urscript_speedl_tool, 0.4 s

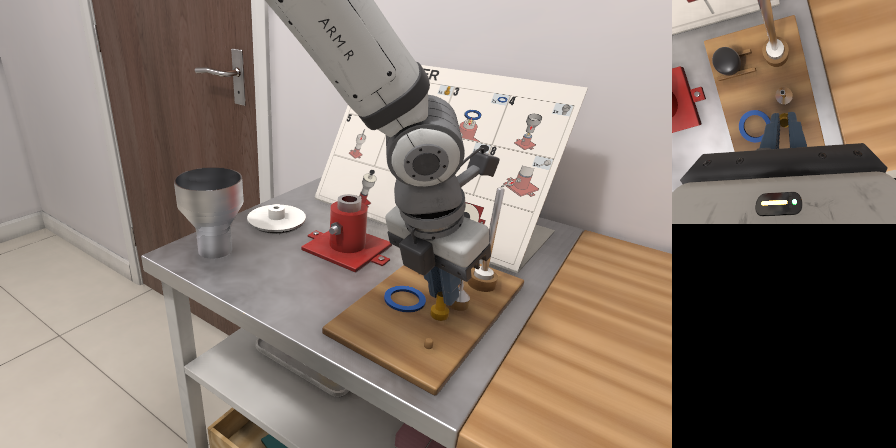R 147 339 497, 26 93 24, 67 0 -74, 12. Camera 1241, 1 45 89, 100 -3 0

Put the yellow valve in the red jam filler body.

speedl(in_tool([0.018, -0.008, -0.042, 0.01, 0.00, -0.02]), a=5)
rq_move(254)
